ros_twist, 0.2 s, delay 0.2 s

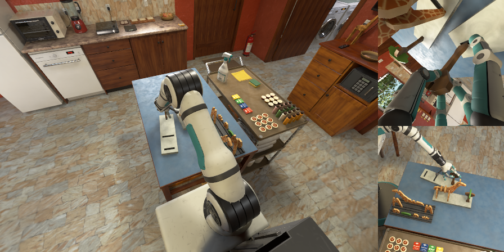R 822 -14 167, 68 -18 -71, 26 97 0, 8, tips 0 -11 146, 89 -29 145, 7 10 145, -7 11 145, -89 -29 145. Base. Camera 13 156 929, 57 -26 -78, -41 -91 0

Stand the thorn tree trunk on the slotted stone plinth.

twist: {linear: {x: -0.008, y: -0.006, z: -0.010}, angular: {x: -0.02, y: -0.03, z: -0.09}}
gripper: {position: 0.019}
thumb: {thumb_x: 0.000, thumb_y: 0.000, thumb_z: 0.000}
index: {index_x: 0.000, index_y: 0.000, index_z: 0.000}
middle: {middle_x: 0.006, middle_y: -0.001, middle_z: 0.005}
ring: {ring_x: 0.000, ring_y: 0.000, ring_z: 0.000}
little: {little_x: 0.000, little_y: 0.000, little_z: 0.000}
cmd_vel: {linear: {x: 0.000, y: 0.000}, angular: {z: 0.00}}
